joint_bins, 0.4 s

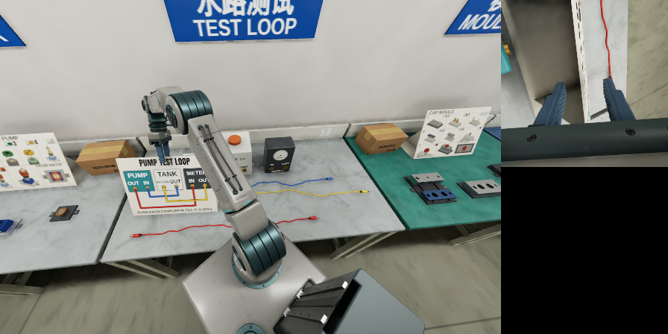R joints 10 50 13 67 9 88 -52, 616 41 258, -39 32 -86, -67 54 50, 44. Torso joints 598. Base. Head -42 50. Camera -19 99 805, 48 -43 -77, -67 -74 0

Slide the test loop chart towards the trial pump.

128 129 128 127 129 129 128 9 128 128 128 128 128 128
